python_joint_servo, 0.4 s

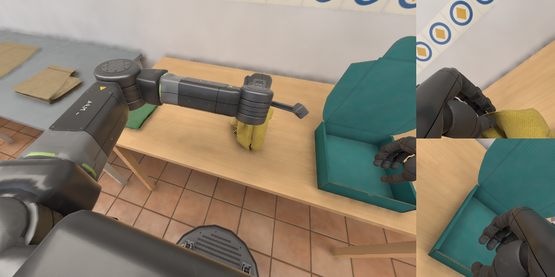R joints 114 86 -104 136 -113 71 -126, 380 -317 201, -1 0 -100, 100 0 -1, 26, tips 15 26 124, 21 68 125, 4 67 126, -13 67 122, -28 70 109. L joints 87 21 -91 109 20 -88 89, 552 4 203, 47 1 -88, -88 1 -47, 0, tips 14 -39 125, 20 -53 126, 4 -51 126, -13 -47 122, -28 -49 109. Torso joints 284. Base. Head 18 51. Camera 89 22 565, 56 20 -80, 32 -95 -2
right.servo_j([1.990, 1.497, -1.810, 2.372, -1.966, 1.243, -2.201])
right.gripper.move(0.026)
right.move_thumb(0.015, 0.026, 0.124)
right.move_index(0.021, 0.068, 0.125)
right.move_middle(0.004, 0.067, 0.126)
right.move_ring(-0.013, 0.067, 0.122)
right.move_little(-0.028, 0.070, 0.109)
left.servo_j([1.527, 0.366, -1.582, 1.899, 0.343, -1.532, 1.561])
left.gripper.move(0.000)
left.move_thumb(0.014, -0.039, 0.125)
left.move_index(0.020, -0.053, 0.126)
left.move_middle(0.004, -0.051, 0.126)
left.move_ring(-0.013, -0.047, 0.122)
left.move_little(-0.028, -0.049, 0.109)
torso.move(0.284)
base.move(0.000, 0.000, 0.000)
head.move(0.322, 0.888)

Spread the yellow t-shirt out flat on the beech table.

right.servo_j([1.992, 1.501, -1.809, 2.376, -1.965, 1.245, -2.201])
right.move_middle(0.004, 0.068, 0.126)
right.move_little(-0.028, 0.069, 0.109)
left.servo_j([1.528, 0.367, -1.581, 1.904, 0.343, -1.536, 1.562])
left.move_thumb(0.019, -0.073, 0.108)
left.move_index(0.019, -0.033, 0.117)
left.move_middle(0.005, -0.041, 0.120)
